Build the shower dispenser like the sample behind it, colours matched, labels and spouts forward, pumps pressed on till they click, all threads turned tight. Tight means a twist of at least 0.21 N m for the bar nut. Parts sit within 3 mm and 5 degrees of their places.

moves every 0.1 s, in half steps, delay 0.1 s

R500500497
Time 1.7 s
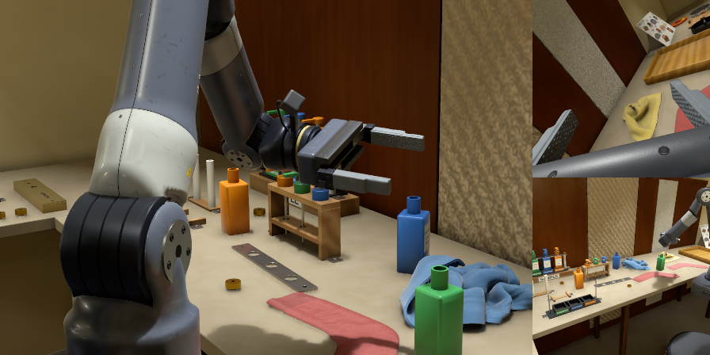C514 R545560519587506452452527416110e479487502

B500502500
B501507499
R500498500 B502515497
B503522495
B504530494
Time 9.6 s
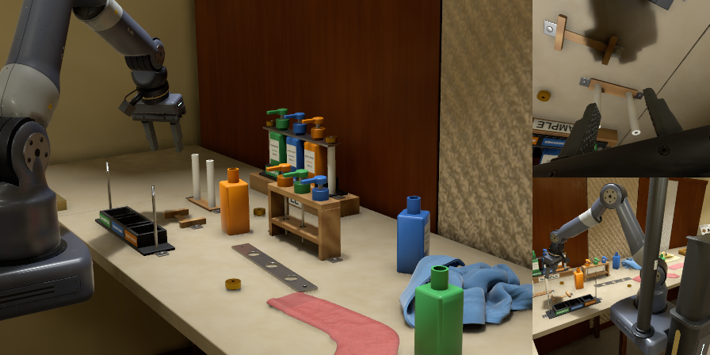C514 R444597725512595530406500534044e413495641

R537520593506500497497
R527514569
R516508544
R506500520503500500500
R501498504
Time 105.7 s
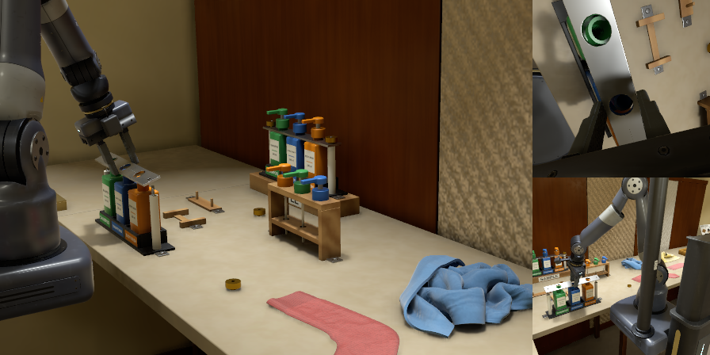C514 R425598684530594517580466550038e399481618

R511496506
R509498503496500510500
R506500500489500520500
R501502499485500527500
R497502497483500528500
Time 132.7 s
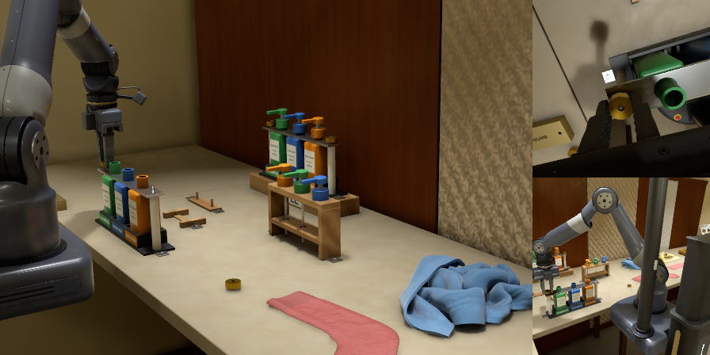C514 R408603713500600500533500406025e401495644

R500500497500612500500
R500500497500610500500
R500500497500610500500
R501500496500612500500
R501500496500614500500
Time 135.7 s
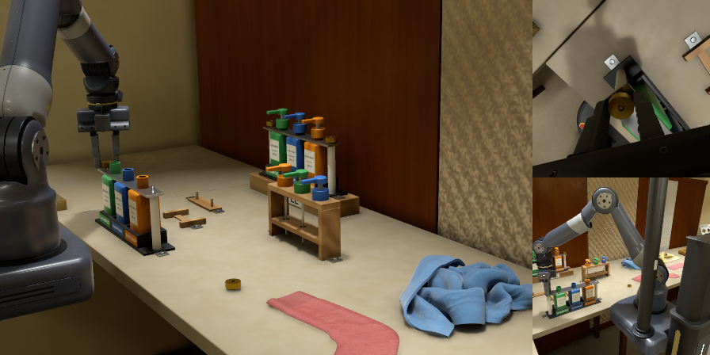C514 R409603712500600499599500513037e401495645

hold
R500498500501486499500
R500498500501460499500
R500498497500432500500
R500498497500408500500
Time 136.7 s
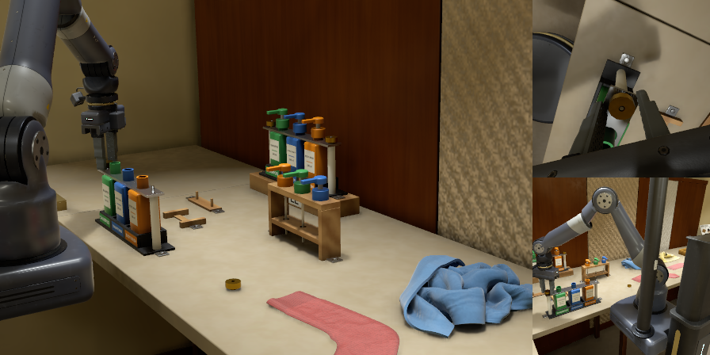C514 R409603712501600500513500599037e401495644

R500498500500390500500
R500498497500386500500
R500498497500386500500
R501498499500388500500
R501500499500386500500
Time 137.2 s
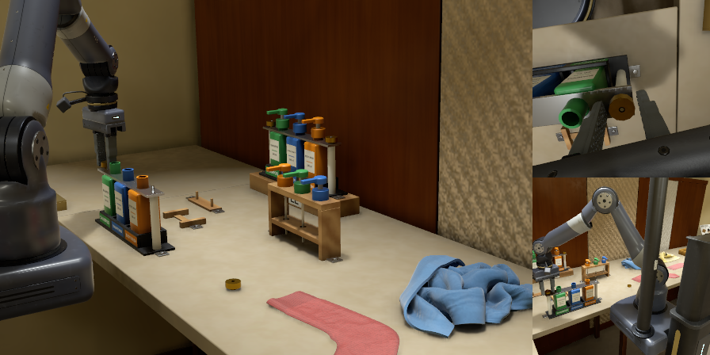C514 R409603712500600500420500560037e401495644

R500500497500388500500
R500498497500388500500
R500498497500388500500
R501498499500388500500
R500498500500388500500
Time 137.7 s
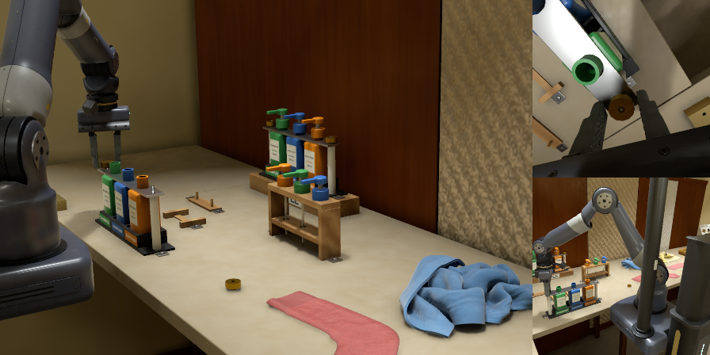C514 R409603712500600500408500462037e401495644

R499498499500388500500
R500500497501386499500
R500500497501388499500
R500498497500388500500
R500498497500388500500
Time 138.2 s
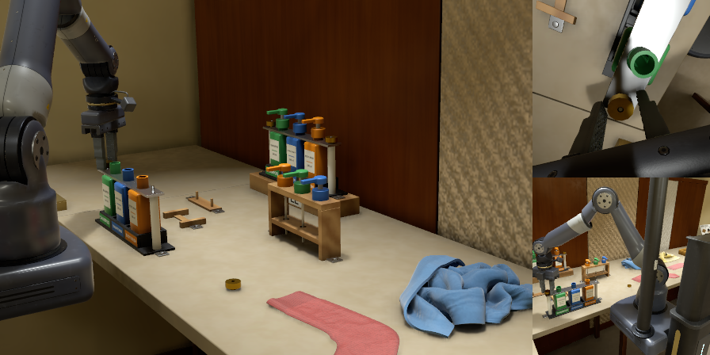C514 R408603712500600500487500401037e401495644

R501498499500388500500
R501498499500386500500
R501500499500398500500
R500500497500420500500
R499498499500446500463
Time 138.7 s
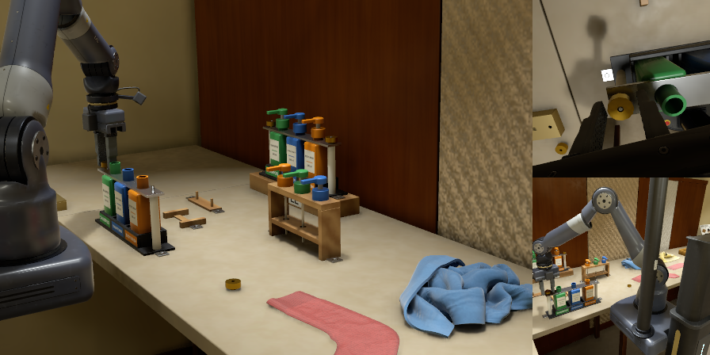C514 R409603712500600499573499432037e401495645

R499498499500476500500
hold
hold
hold
hold
R500498497501514499500
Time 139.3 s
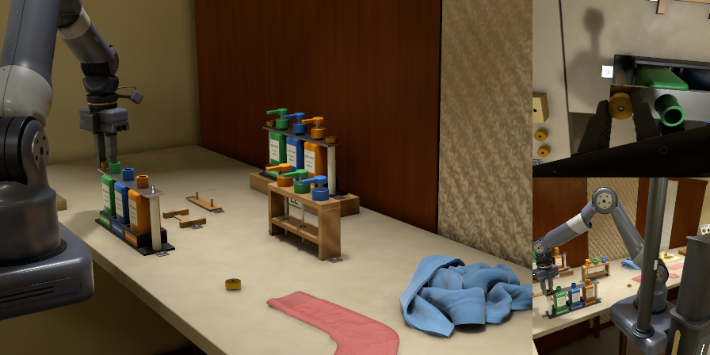C514 R409603712500600499580499440025e401495645

R500498497501538499500
R500500497500568500500
R500500497500594500500
R500500497500606500500
R500500497500612500500
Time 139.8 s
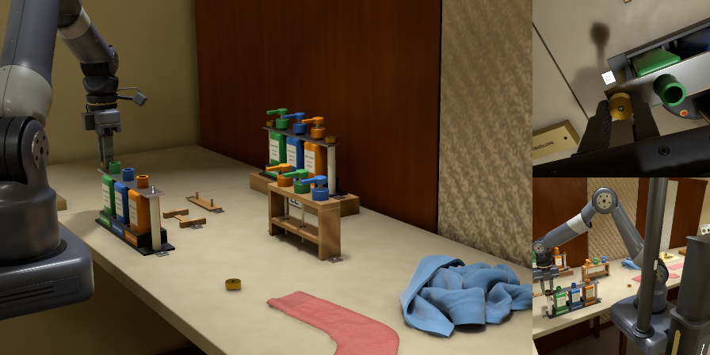C514 R408603713500600499525499403025e401495645

R500500497500612500500
R500500497500612500500
R500500497500616500500
R501500496500616500500
R501500496500612500500
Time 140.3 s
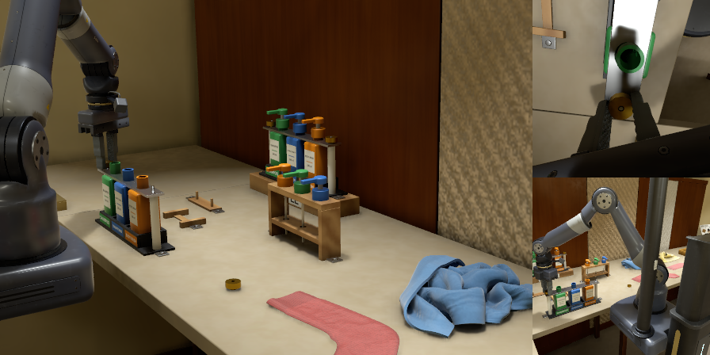C514 R409603713500600500428500430025e401495645

R501500496500614500500
R501500496500612500500
R501500496500612500500
R500500497500614500500
R499500496500612500500
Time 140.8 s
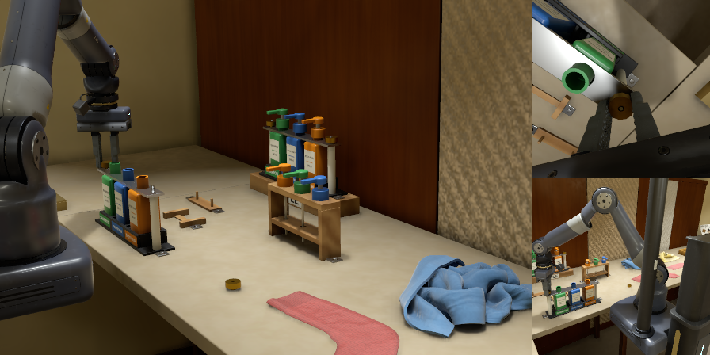C514 R409603713500600500407500537025e401495645

R499500496500612500500
R499500496500614500500
R499500496500614500500
R499500496500612500500
R499500496500614500500
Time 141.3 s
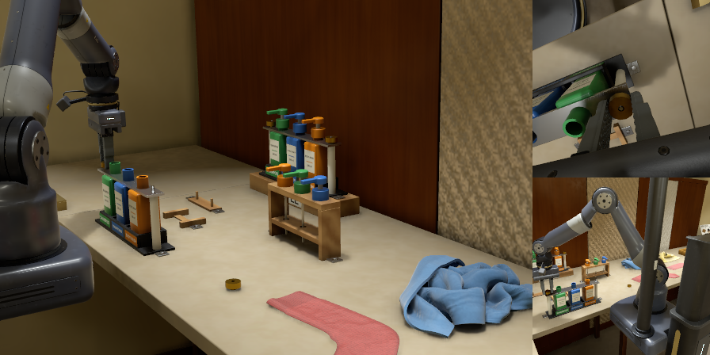C514 R409603713500600500476500597025e401495645

R499500496500612500500
R500500497500612500500
R500500497500614500500
R500500497500614500500
R500500497500612500500
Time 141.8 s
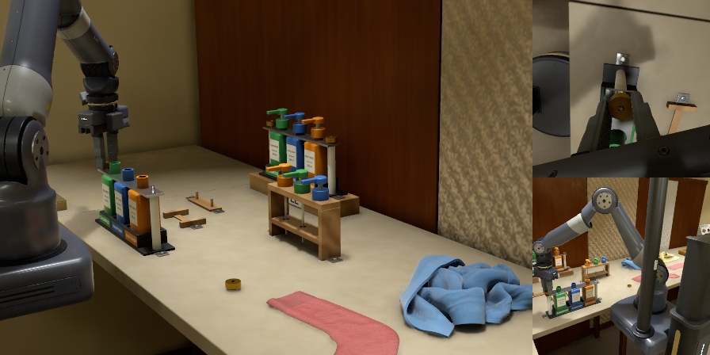C514 R409603712501600500572500569025e401495645

R500500497500602500500
R500500497500582500500
R500500497500554500500
R500500497500524500500
R500500497500506500500
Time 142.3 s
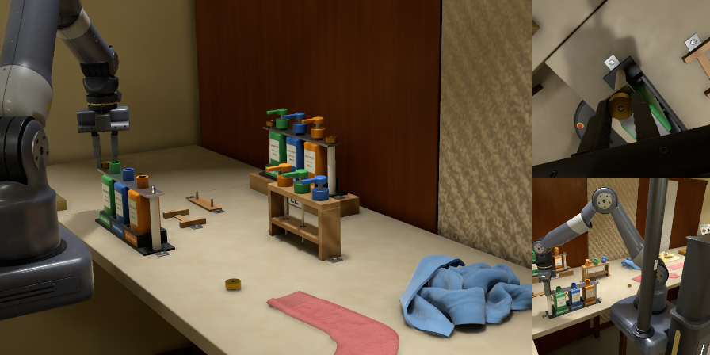C514 R409603712501600500599499513025e401495645

hold
hold
R500500497500500500512
hold
hold
hold
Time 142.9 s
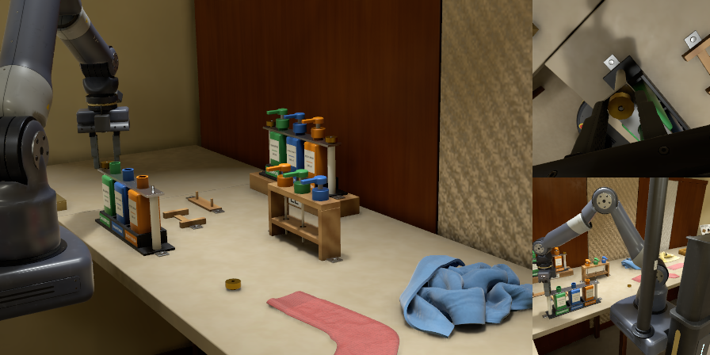C514 R409604712501600499599499513037e401495645

R500498500500486500500
R500498500500462500500
R500498497500434500500
R500498497500408500500
R501498499500392500500
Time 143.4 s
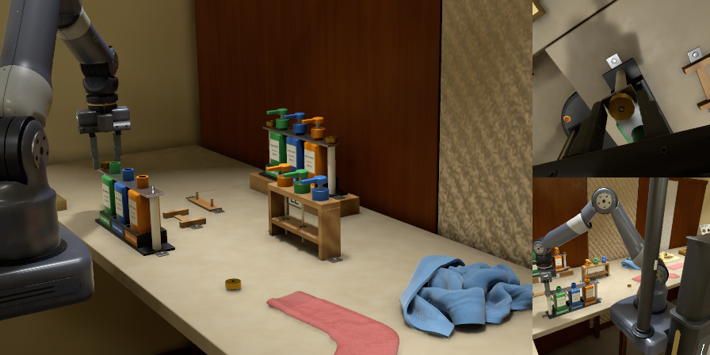C514 R409604712501600499588500547037e401495645

R501498499500388500500
R500498497500388500500
R500498497500388500500
R499500499500388500500
R501500499500388500500
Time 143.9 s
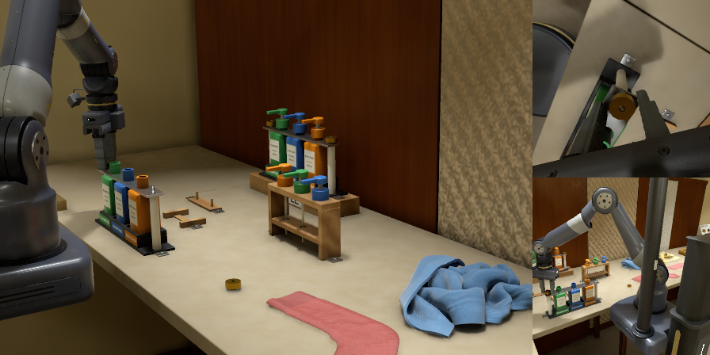C514 R409603712501600500504500600037e401495645

R501498499499386501500
R500498497499388501500
R499500499500388500500
R500500497500386500500
R500498497500386500500
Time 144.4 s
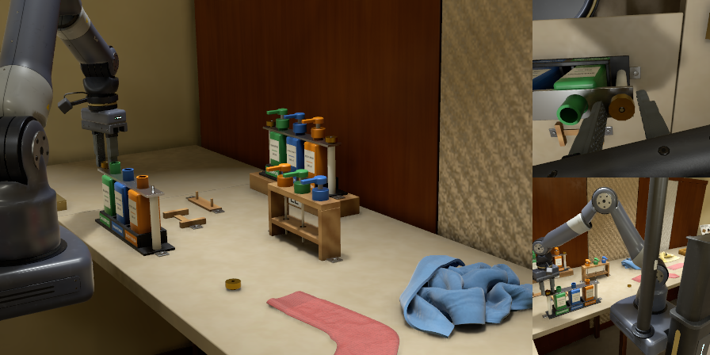C514 R408604712501600500415501553037e401495645

R501498499500388500500
R501498499500388500500
R500498497500388500500
R500498497500386500500
R499498499500388500500
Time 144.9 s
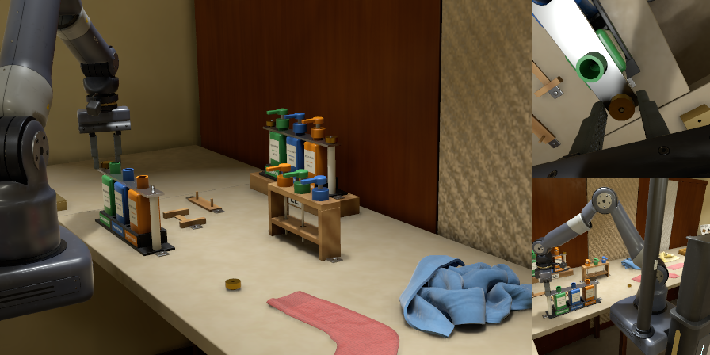C514 R409603712500600500412500453037e401495645

R500500500500386500500
R500500497500386500500
R500498497500388500500
R500498497500386500500
R501498499500386500500
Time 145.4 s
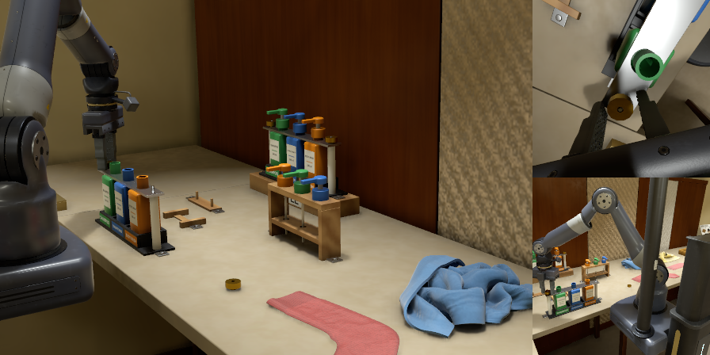C514 R408604712500600499496499400037e401495645

R501500499500386500500
R501498499500400500500
R500498497500420500500
R499498499500446500463
R499500499501476501500
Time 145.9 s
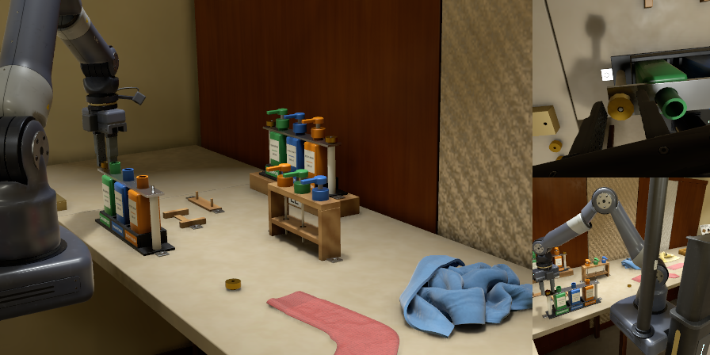C514 R409604712501600499576499435037e401495645

hold
hold
hold
hold
R500498497500514500500
R500498497500540500500
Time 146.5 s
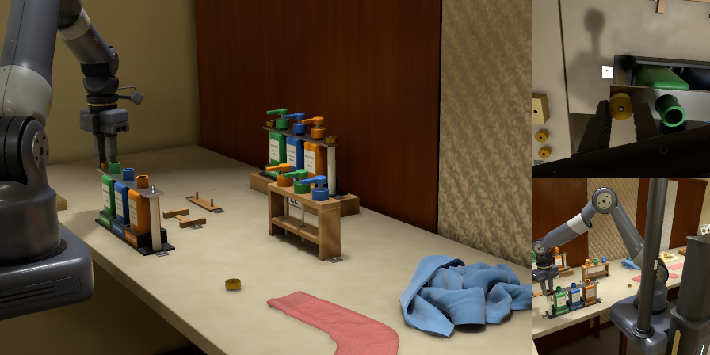C514 R408604712500600500579500438025e401495645

R500498497500570500500
R500498497500594500500
R500498497500610500500
R500498497500616500500
R500498497500616500500
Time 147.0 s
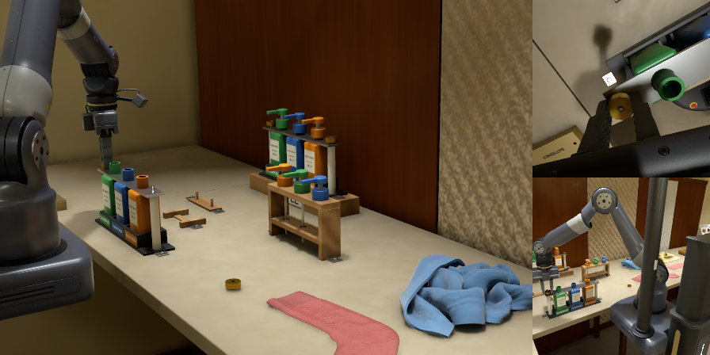C514 R408604713500600500512500401025e401495645

R501498496500618500500
R501498496500616500500
R501498496500614500500
R501498496500616500500
R501498496500616500500
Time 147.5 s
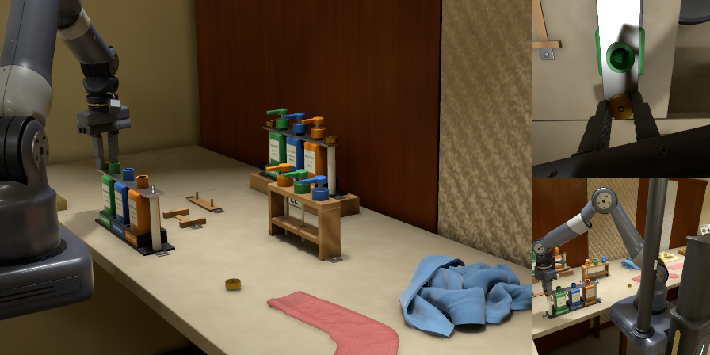C514 R409604713500600500418500442025e401495645

R501498496500618500500
R501498496500618500500
R500498494500616500500
R499498496500614500500
R499498496500618500500
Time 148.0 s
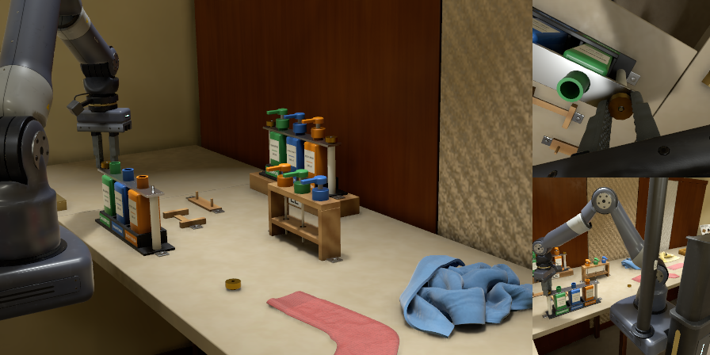C514 R409604713500600500411500545025e401495645

R499498496500618500500
R499498496500604500500
R499498496500584500500
R499498496500554500500
R499498496500526500500
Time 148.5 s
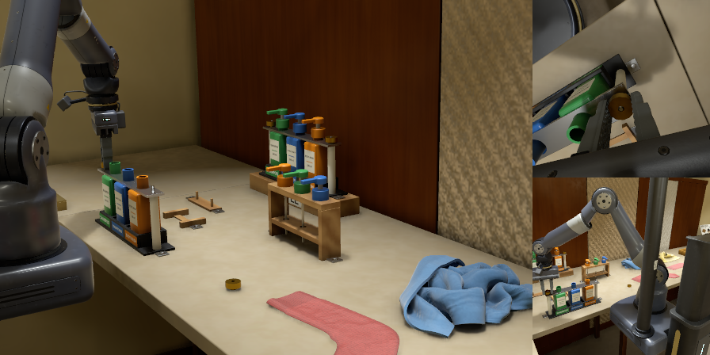C514 R409604713500600500482500598025e401495645

hold
hold
R499498496500514500500
R499498496500528500500
R499498496500534500500
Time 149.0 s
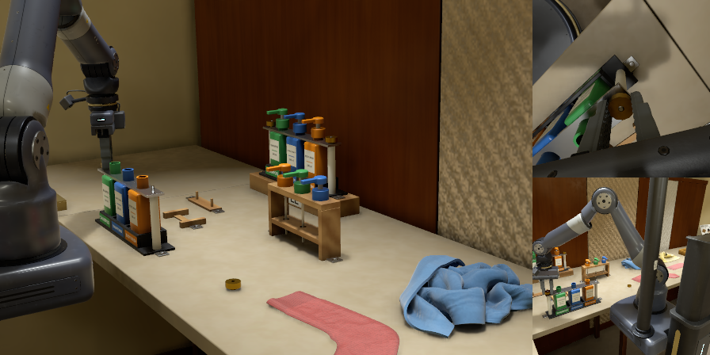C514 R409604713500600500498500600025e401495645

R499498496500534500500
R499498496500534500500
R499498496500534500500
R499498496500534500500
R500498497500534500500
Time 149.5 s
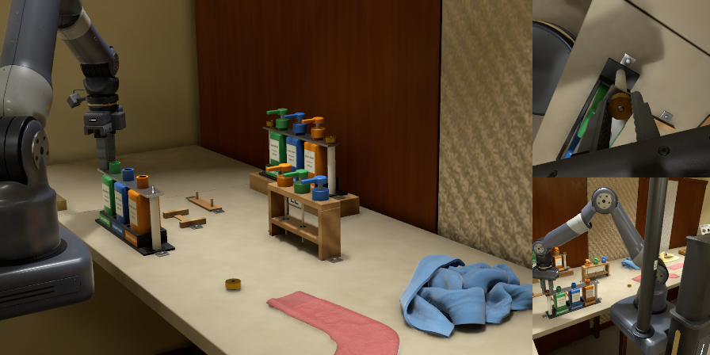C514 R409604713500600500528500596025e401495645

R500498497500534500500
R500498497500534500500
R499498499500534500500
R499498499500534500500
R499498499500534500500
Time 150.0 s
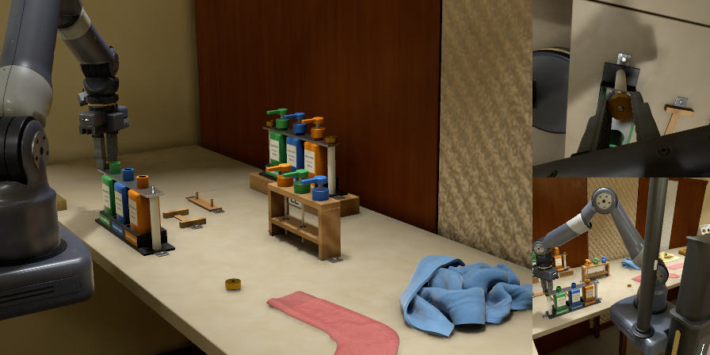C514 R409604712500600500557500582025e401495645

R500498497500534500500
R500498497500534500500
R500498497500534500500
R500498497500528500500
R499498499500518500500
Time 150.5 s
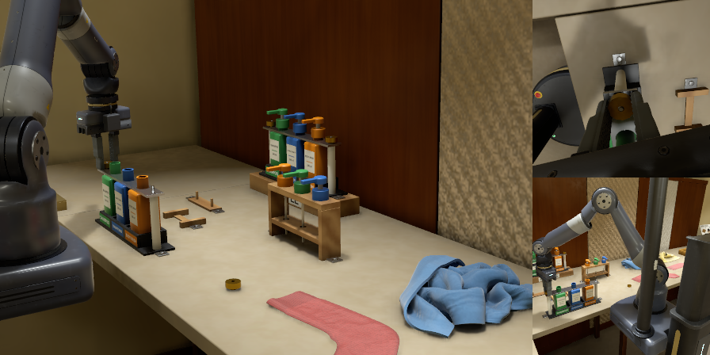C514 R409604712500600499579500562025e401495645

R500498497500496500500
hold
hold
hold
hold
R500498497500518500500
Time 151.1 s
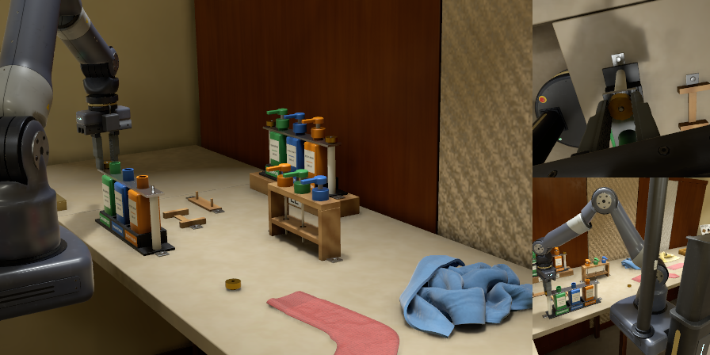C514 R409604712501600499579500561025e401495645

R500498497500534500500
R500498497500528500500
hold
hold
R500498497500504500513
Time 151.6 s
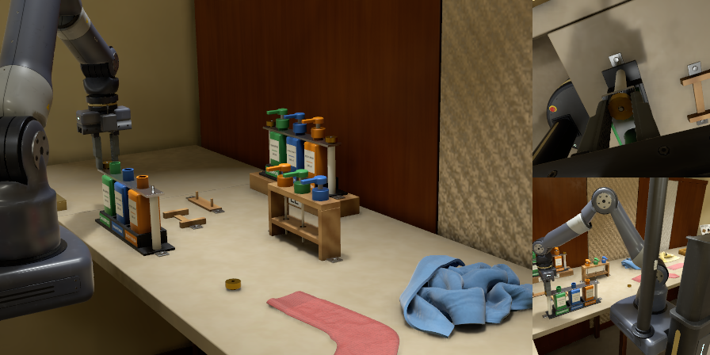C514 R409604712501600499587500549025e401495645

hold
hold
hold
hold
hold
R500482500
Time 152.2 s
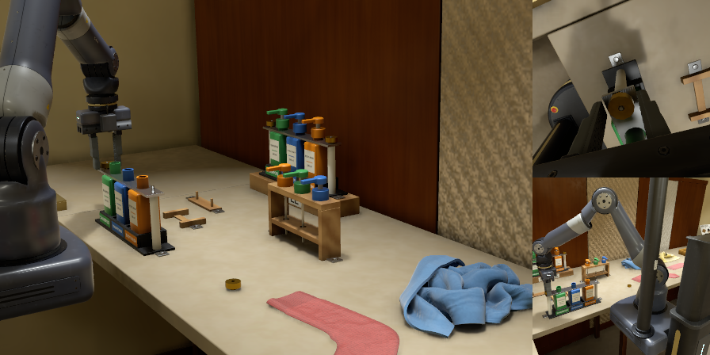C514 R409604712501600499588500547038e401495645

R503464497
R510456484500496500500
R521460467500490500500
R538472442500482500500
R555482419500474500503
